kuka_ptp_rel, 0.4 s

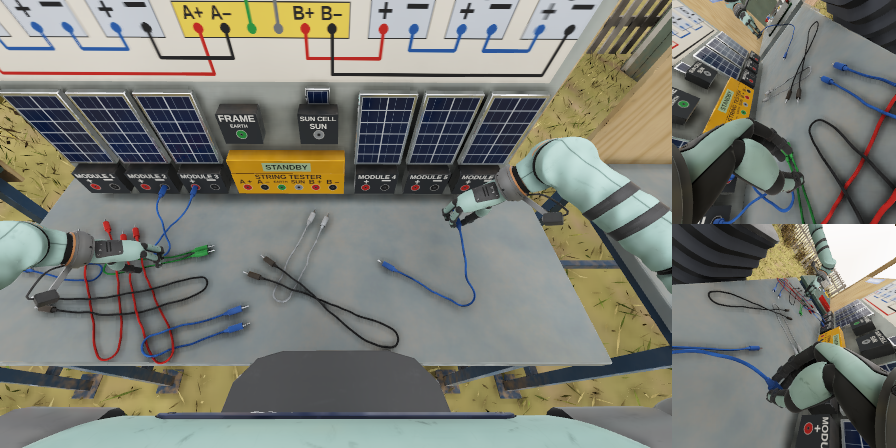R joints 28 61 -28 102 120 -84 -40, 417 -258 149, 12 -1 -99, 0 100 -1, 8, tips 13 28 105, 19 48 106, 4 49 105. L joints -10 70 -5 104 115 -64 -50, 341 413 87, 13 5 -99, -43 90 -1, 26, tips 13 -20 105, 18 -58 105, 3 -58 105. Torso joints 390. Base. Head 0 54. Camera 72 7 631, 57 0 -82, 0 -100 0

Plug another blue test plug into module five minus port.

R: PTP_REL {A1 0.34, A2 -0.16, A3 -0.30, A4 0.24, A5 -0.37, A6 0.02, A7 0.58}
R: GRIP(0.0)
L: PTP_REL {A1 0.05, A2 -0.22, A3 0.07, A4 -0.70, A5 0.52, A6 -0.29, A7 -0.71}
SET_base({forward 0.0, left -0.4, turn_left 0.00})
